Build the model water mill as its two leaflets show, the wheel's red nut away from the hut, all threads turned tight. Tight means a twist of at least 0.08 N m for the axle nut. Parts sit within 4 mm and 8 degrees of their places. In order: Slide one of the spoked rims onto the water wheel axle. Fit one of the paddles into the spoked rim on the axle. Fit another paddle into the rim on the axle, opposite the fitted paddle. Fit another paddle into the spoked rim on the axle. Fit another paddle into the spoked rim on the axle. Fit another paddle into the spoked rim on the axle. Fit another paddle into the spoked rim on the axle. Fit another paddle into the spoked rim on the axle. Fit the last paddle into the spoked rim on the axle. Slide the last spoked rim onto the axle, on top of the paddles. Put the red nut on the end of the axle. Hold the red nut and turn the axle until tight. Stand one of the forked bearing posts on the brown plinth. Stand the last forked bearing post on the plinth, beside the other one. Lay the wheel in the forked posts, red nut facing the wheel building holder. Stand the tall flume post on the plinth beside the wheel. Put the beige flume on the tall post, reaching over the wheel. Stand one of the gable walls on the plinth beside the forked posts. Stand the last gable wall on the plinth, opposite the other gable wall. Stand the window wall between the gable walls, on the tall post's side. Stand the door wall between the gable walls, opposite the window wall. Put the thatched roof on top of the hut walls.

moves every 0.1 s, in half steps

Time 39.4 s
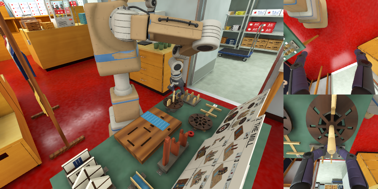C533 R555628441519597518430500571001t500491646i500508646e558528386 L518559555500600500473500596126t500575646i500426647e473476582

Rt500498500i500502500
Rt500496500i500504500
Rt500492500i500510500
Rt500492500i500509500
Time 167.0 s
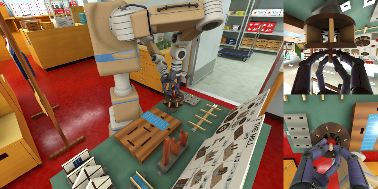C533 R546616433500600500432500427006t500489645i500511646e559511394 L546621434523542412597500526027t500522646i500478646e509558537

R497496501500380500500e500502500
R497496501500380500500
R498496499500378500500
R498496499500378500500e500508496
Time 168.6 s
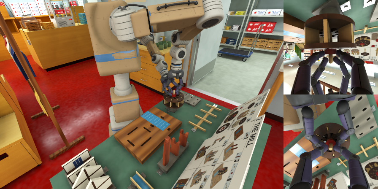C533 R546615433500600500600500509013t500485645i500515646e559509395 L546621434523542412597500526027t500522646i500478646e509558537

Rt500497500i500503500
Ri500503501
Rt500498501
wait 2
R497498501500524500500i500501500 L497498501t500489496i500516495
R497498501500554500500 L497500501t500488496i500517494
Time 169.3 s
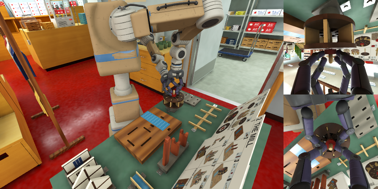C533 R546615433500600500600500503020t500482646i500518647e559509395 L546621434523542412597500526027t500521646i500478646e509558537

R497498501500584500500
R497498501500600500500
R497498501500612500500
R497496501500616500500
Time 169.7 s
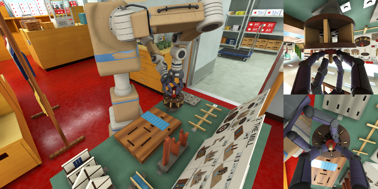C533 R546615433499600500579501439020t500482646i500518647e559512393 L546621434523542412597500526026t500521646i500478646e508558537

R497496501498614499500e501510494
R497498501498614499500
R496498503500612500500
R497498501500614500500
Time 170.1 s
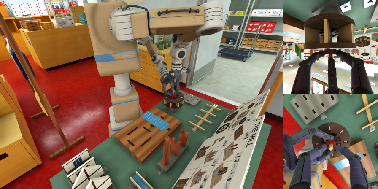C533 R546615433499600500509500400020t500482646i500518647e559515391 L546621434523542412597500526026t500521646i500478646e508558537

R497498501500616500500e501510498
R496498500498616499500
R497496501498612499500
R497498501500610500500
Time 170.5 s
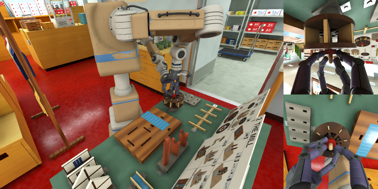C533 R546615433500600500433500426020t500482646i500518647e559518390 L546621434523542412597500526026t500521646i500478646e509558537

R497498501500594500500
R497498501500572500500t500505500i500495500
R497498501498540499500
Rt500505500i500495500
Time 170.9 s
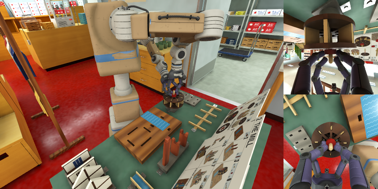C533 R546616433500600500405500470014t500485646i500515647e559520389 L546621434523542412597500526026t500521646i500478646e508558537

Rt500505500i500495500
R497496501t500505500i500495500
Rt500501500i500499500
Rt500509495i500485493
Rt500519490i500472485
R497498501501496498500t500525485i500465477
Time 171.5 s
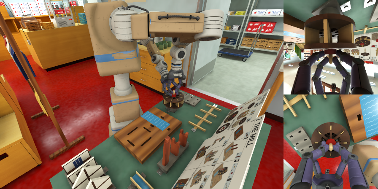C533 R546616433500600500404500470006t500489646i500511646e559520389 L546621434523542412597500526026t500521646i500478646e509558537

R497496501501478498500t500524486i500466478
R497496501500456500500i500466478
R496496503500430500500
R496496503500414500500t500519491i500472485e500486509
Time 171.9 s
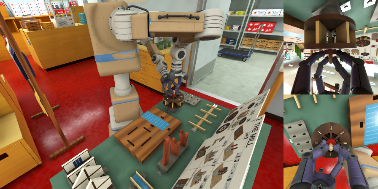C533 R546616433500600500417500444005t500490645i500511646e559519390 L546621434523542412597500526026t500521646i500478646e509558537

R497496501500406500500t500514493i500478489
R497496501500402500500t500517492i500475487
R497496501500400500500t500520490i500472484
R497496501500406500500t500522488i500469481
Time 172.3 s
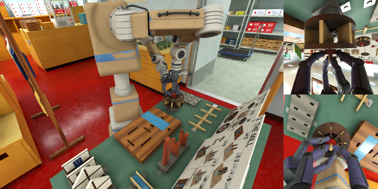C533 R546616433500600500473500404005t500489646i500511646e559517391 L546621434523542412597500526026t500521646i500478646e508558537

R497496501500422500500t500524486i500466478e502486505
R497496501500438500500i500466479
R497496501500466500500
R496496500500488500500t500519491i500473485
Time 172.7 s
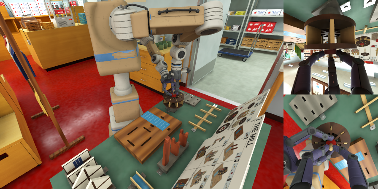C533 R546616433500600500517500401005t500489645i500511646e559515392 L546621434523542412597500526026t500521646i500478646e508558537

Rt500513494i500481491
R497496501t500511496i500484493
hold
Rt500512495
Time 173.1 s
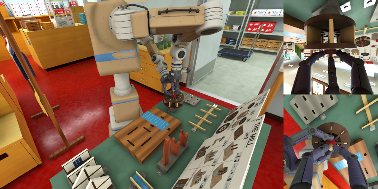C533 R546616433500600500518500402006t500489646i500511646e559515392 L546621434523542412597500526026t500521646i500478646e508558537

R497496501500498500500
R497498501500486500500
R497498501500474500500
R497498501500468500500
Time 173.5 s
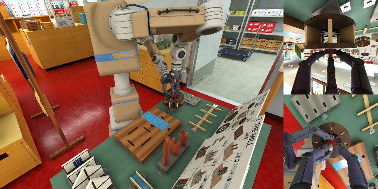C533 R546616433500600500527500404006t500489646i500511646e559515392 L546621434523542412597500526026t500521646i500478646e508558537

R497496501500468500500
R497496501500468500500
R497498501501470498500
R497498501501478498500
